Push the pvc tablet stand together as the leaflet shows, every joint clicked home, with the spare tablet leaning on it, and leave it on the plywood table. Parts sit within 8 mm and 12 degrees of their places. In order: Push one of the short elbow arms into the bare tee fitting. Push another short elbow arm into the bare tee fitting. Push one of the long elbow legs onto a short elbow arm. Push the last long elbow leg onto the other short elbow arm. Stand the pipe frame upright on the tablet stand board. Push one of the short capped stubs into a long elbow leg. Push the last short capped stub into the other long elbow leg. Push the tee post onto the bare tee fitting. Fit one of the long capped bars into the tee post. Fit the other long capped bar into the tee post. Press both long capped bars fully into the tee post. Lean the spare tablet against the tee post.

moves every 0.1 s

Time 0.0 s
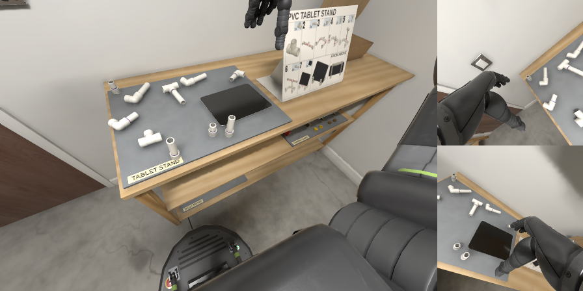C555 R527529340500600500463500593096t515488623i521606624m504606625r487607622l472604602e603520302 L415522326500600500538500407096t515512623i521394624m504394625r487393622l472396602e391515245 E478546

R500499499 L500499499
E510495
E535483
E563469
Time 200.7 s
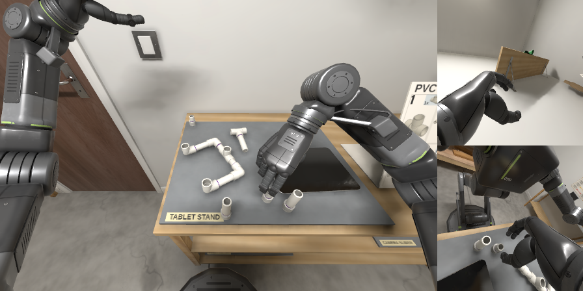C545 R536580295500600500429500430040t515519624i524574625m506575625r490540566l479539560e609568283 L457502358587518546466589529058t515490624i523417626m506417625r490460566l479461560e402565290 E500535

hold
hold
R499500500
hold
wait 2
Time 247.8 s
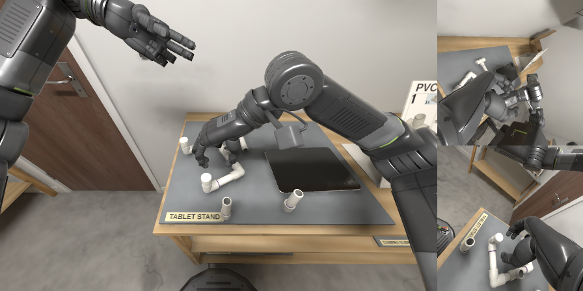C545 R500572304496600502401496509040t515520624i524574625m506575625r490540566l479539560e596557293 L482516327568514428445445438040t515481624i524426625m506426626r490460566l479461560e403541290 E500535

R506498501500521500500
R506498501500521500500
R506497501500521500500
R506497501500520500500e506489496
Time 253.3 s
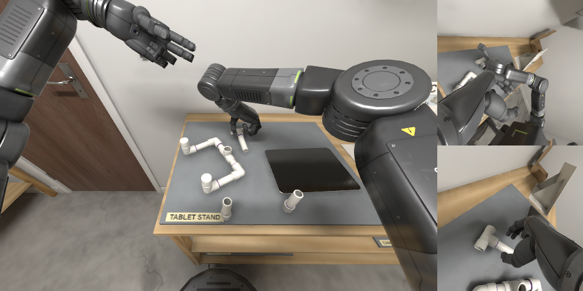C545 R524591353501600500599499514040t515520624i524574625m506575625r490540566l479539560e558531299 L482516327568514428445445438040t515481624i524426625m506426626r490460566l479461560e404542290 E500535

R501519498
R501516499
R501512499
R501508499
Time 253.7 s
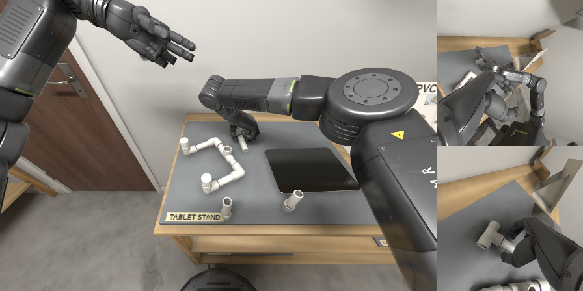C545 R524597353500600500599500514040t515520624i524574625m506575625r490540566l479539560e558534300 L483516327568514428445445438040t515481624i524426625m506426626r490460566l479461560e404542290 E500535

R501504499
hold
hold
Rt500503500i500498500m500497500
Rt500508500i500492500m500492500
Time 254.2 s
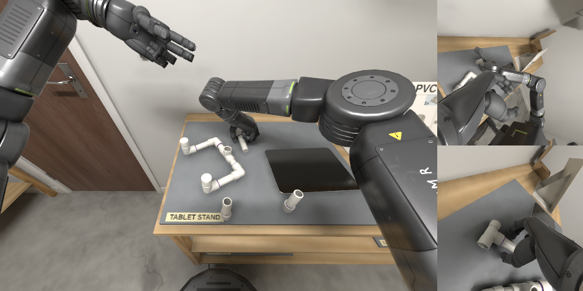C545 R524598353500600500599500514039t515520624i524574625m506574625r490540566l479539560e558535300 L483516327568514428445445438040t515481624i524426625m506426626r490460566l479461560e404542290 E500535

Rt500512500i500489500m500488500
Rt500511500i500489500m500489500
Rt501507498i500497499m500496498r500500499
Rt502517494i499493497m500493496r500500497l500500498
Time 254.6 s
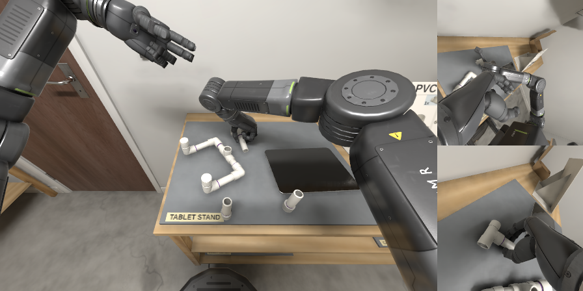C545 R524598353500600500599500514018t515530625i524563625m506563626r490540566l479539560e558535300 L482516327568514428445445438040t515481624i524426625m506426626r490460566l479461560e404542290 E500535

Rt503528488i498488495m499488494
Rt503529488i498486495m499486494r500500497l501500497
R501498499i498485495m499486494r500500497
R501495499r500500497l501501497
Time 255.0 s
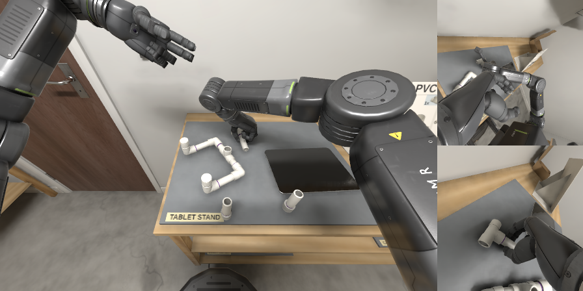C545 R524598353500600500599500514014t516534623i524563624m506563624r490540562l479539556e558534300 L482516327568514428445445438040t515481624i524426625m506426626r490460566l479461560e404542290 E500535

R501491499r500500497
R501485498t503528488r500500497l500500498
R501480498t503527488r500501497l500500498
R501476499
